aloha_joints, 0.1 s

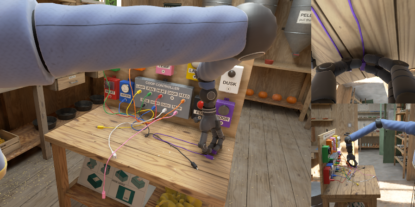R joints 101 42 -126 82 -76 3 146, 827 -501 8, -7 -25 -97, 95 -30 1, 4, tips 0 -14 158, 15 11 158, -15 14 159. Torso joints 722. Base. Camera -6 -683 542, 80 48 -37, 54 -84 8
[1.761, 0.732, -2.192, 1.424, -1.319, 0.051, 2.544, 0.03, 0.000, -0.014, 0.158, 0.015, 0.011, 0.158, -0.015, 0.014, 0.159, 0.722, 0.000, 0.000, 0.000]

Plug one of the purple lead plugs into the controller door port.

[1.808, 0.740, -2.191, 1.471, -1.341, 0.048, 2.477, 0.00, 0.000, 0.001, 0.149, 0.015, 0.000, 0.153, -0.015, 0.001, 0.153, 0.722, 0.000, 0.000, 0.000]
